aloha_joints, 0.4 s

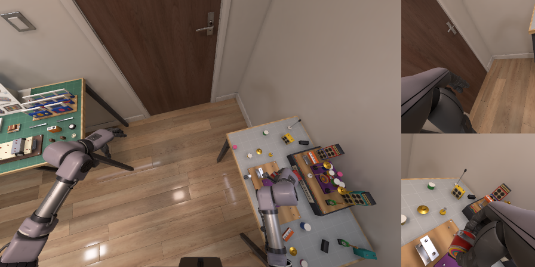R joints -29 6 119 -27 -70 61, 287 -372 936, 0 0 -100, 61 -79 0, 29, tips 15 23 124, 22 67 126, 5 68 125, -12 43 55, -28 40 51. L joints -15 50 120 47 -58 1, 419 393 1031, 0 0 -100, -93 37 0, 96, tips 15 12 123, 26 -105 124, 5 -106 125, -16 -106 122, -40 -102 103. Torso joints 780. Base. Head 0 69. Camera 216 0 1707, 36 0 -93, 0 -100 0
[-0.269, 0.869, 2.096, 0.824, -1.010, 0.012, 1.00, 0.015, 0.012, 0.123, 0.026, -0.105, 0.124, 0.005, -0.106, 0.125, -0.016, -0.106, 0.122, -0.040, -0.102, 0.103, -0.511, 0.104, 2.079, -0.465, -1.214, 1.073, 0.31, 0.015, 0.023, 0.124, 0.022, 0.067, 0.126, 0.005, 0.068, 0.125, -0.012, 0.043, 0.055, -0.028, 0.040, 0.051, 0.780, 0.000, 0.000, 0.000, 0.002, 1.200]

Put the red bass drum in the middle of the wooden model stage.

[-0.267, 0.868, 2.096, 0.823, -1.011, 0.012, 1.00, 0.015, 0.012, 0.123, 0.026, -0.105, 0.124, 0.005, -0.106, 0.125, -0.016, -0.106, 0.122, -0.040, -0.102, 0.103, -0.615, 0.091, 2.053, -0.567, -1.320, 1.456, 0.15, 0.016, 0.036, 0.121, 0.021, 0.060, 0.124, 0.005, 0.062, 0.123, -0.012, 0.042, 0.056, -0.027, 0.040, 0.051, 0.780, 0.000, 0.000, 0.000, 0.002, 1.200]
